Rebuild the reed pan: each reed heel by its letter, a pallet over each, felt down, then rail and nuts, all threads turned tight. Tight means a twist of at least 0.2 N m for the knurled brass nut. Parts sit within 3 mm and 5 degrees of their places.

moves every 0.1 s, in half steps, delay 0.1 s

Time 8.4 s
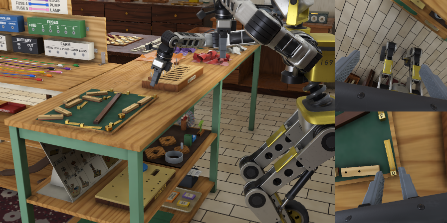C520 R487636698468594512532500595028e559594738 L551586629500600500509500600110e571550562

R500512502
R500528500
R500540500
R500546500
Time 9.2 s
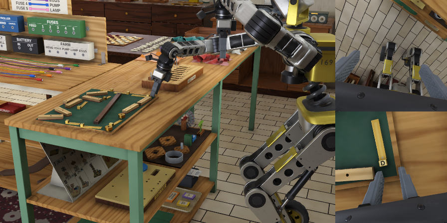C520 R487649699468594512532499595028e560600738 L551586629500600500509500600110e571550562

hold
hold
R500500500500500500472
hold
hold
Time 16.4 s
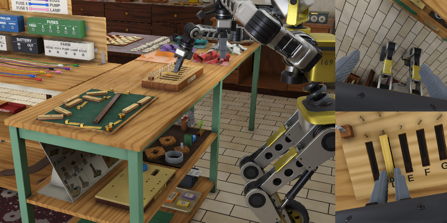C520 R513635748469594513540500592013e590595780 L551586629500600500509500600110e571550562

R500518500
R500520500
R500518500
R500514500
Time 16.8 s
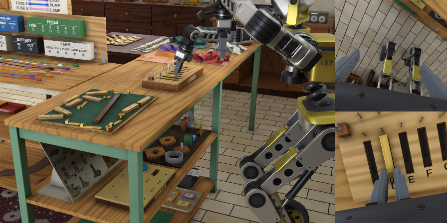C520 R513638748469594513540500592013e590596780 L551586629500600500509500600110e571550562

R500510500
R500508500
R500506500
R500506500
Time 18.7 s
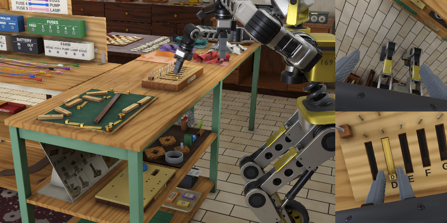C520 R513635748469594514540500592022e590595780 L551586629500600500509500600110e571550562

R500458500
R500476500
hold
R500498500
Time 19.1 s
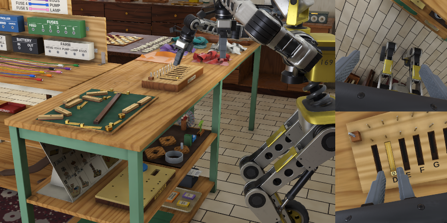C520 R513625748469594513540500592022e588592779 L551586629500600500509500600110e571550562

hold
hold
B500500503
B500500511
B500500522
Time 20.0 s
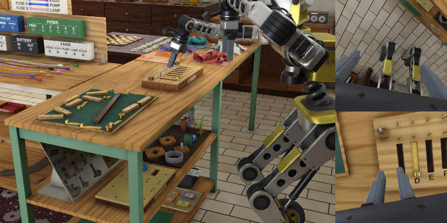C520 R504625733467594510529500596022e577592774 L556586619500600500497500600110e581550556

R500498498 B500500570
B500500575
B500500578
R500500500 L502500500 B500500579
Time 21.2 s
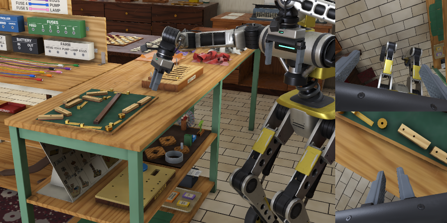C520 R488625641468594489467500594022e522592715 L596586580500600500440500580110e655550543

B500500513
R500500504500502500500 L498500502 B502500504
B510500500
R498502500 B521500500
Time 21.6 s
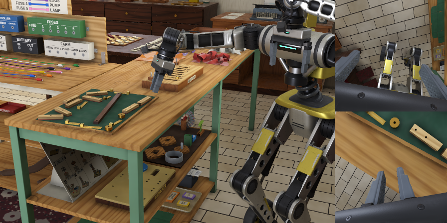C520 R487624638468594488466500594022e520592712 L597586578500600500438500578110e657550543

B533500501
B542500501
B551500501
B557500501
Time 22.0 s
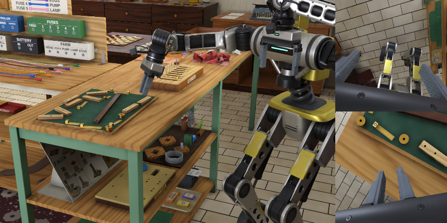C520 R474625627468594488466500594022e506592701 L584586567500600500437500578110e643550532

B563500501
R500500500 B566500501
B567500501
B567500501
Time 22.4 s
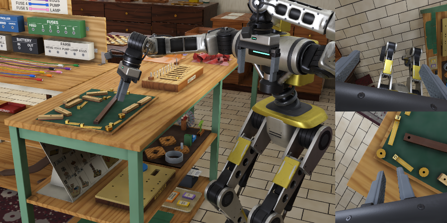C520 R455625611468594488465500594022e490592687 L564586552500600500437500578110e627550519

L500500500 B564500500
B560500500
B554500501
B547500501
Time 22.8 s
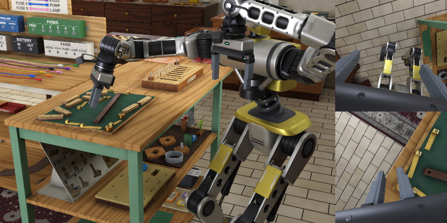C520 R433625594468594488465500594022e468592670 L543586535500600500437500578110e606550502

B538500501
B528500500
B517500500
B506500499
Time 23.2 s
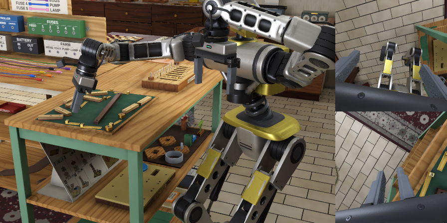C520 R422625584468594488465500594022e455592659 L532586525500600500437500578110e593550491

B500500491
B499500477
R498500502 B500500462
R498502502 B501500449
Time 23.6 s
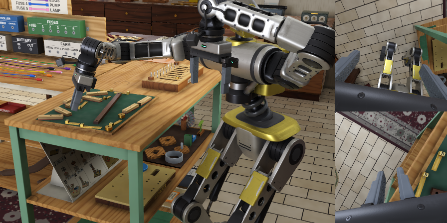C520 R421625590468594490469500595022e455592661 L528586527500600500441500580110e588550489

R500500504 L498500502 B501500438
B500500431
B500500428
B500500429
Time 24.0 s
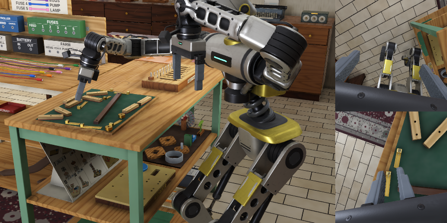C520 R420625624466594497491500600022e471592687 L511586538500600500459500591110e560550489

B500500433
B500500441
B500500451
R500500498 B500500464
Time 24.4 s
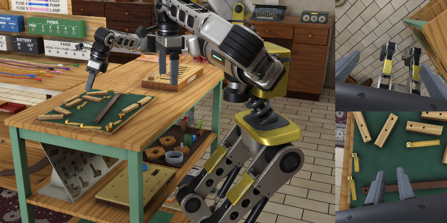C520 R425625648466594502507500600022e483592701 L500586549500600500475500597110e543550492

L500500498 B500500479
R500500498
R498500496 L502500498
L502500498
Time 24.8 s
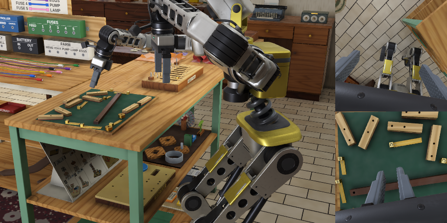C520 R427625655466594504512500599022e490592706 L497586552500600500480500598110e535550494

R500500500
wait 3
R500500500500502500500
R498500502500508498500
R492500504500520496500
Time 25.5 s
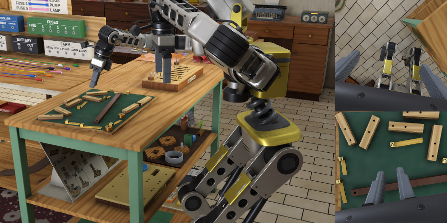C520 R427625655467594505513500599022e489592706 L497586552500600500480500598110e535550494

R488500506498534494500
R484500506498550492500
R480500511496564490500
R478502511494572488500
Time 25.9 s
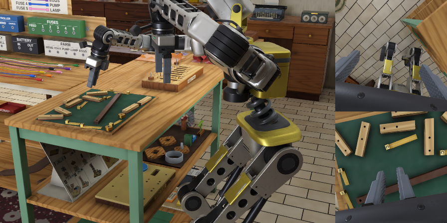C520 R424625657474596512542500591022e485592700 L497586552500600500480500598110e535550494

R478502511492576488504e475490459
R478502509492576490500e479476465
R478504507490576492506e481478467
R476516507488578494500e485492468
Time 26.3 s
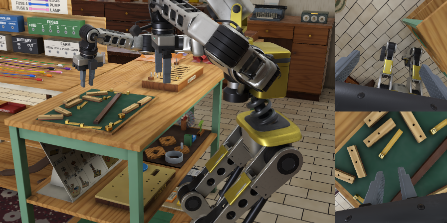C520 R419625659490598516584499554028e480588691 L497586552500600500480500598110e535550494

R476532507488576496500
R476544505488570498500
R478552503488562500500
R484550502492546500500
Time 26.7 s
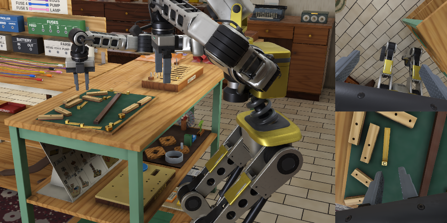C520 R415631660500600510600499508028e478590687 L497586552500600500480500598110e535550494

R490542502496530500500
R494526502498516502500
R498514500498506502500
R498504500
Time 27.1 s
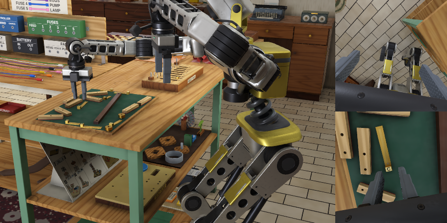C520 R412641660501600505598500482028e478594685 L497586552500600500480500598110e535550494

hold
R500500500
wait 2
R498500500
hold
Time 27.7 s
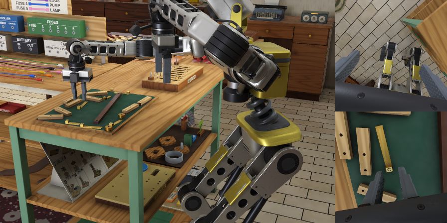C520 R412641660501600505598500482028e478594685 L497586552500600500480500598110e535550494

R496502498
R494508500500502500500
R494518500
R496528500
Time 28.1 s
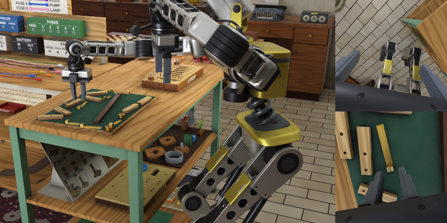C520 R411642660501600505598500482028e478594684 L497586552500600500480500598110e535550494

R498532500
R500532500
R500522500
R500512500
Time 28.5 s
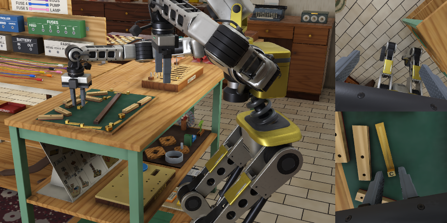C520 R411649660501600505598500482028e478597682 L497586552500600500480500598110e535550494

hold
R500502500
R500500500500500500472
hold
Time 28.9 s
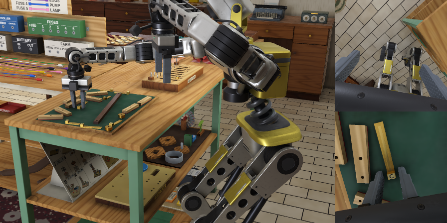C520 R411649660501600505598500482028e478597682 L497586552500600500480500598110e535550494

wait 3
R500500500
hold
hold
R500492500
R502480500
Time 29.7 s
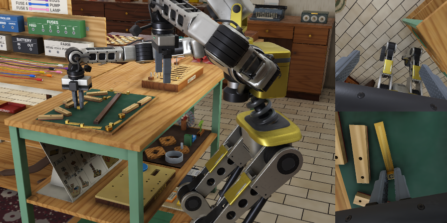C520 R411649660501600505598500482013e478597682 L497586552500600500480500598110e535550494

R508454506500498500500
R518430513500494500500
R537418529500486500500
R559424546500476500500
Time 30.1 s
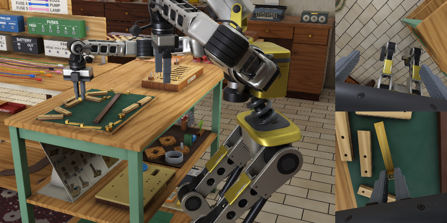C520 R414638662501600505599500485013e478594686 L497586552500600500480500598110e535550494

R582450564500468500500
R596474575500464498500
R604492579500462496500
R606498581500460498500
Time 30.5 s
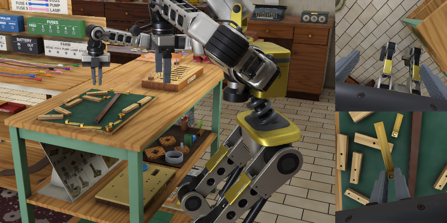C520 R434628678499600505599501512013e494591712 L497586552500600500480500598110e535550494

R606502581500460498500
R606500581500460498500
R606500581500460498500
R606500581500460498500
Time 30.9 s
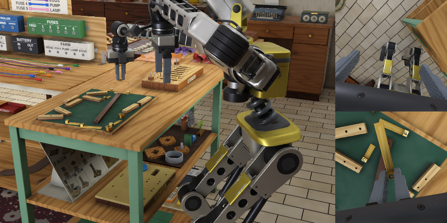C520 R457628696497600505591500541013e519585729 L497586552500600500480500598110e535550494

R606500581500460498500
R606500579500460498500
R604500579500460498500e642444504
R604500579500460498500e634456488
